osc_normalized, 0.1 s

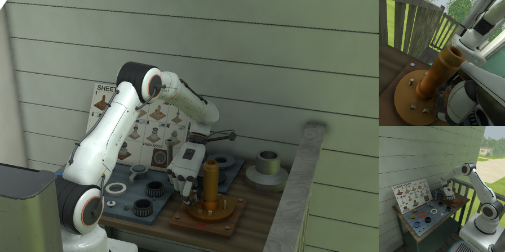R 530 -154 34, -3 -8 -100, -98 19 1, 8, tips 24 45 154, 25 86 157, 9 63 92, -15 60 82, -31 59 74. Base. Camera -803 -580 952, 86 29 -42, 32 -95 1

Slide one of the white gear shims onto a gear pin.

[0.000, 0.000, -0.009, 0.000, 0.000, 0.000, 1.00, 0.000, 0.000, 0.000, 0.000, 0.000, 0.000, 0.000, 0.000, 0.000, 0.000, 0.000, 0.000, 0.000, 0.000, 0.000, 0.000, 0.000, 0.000]
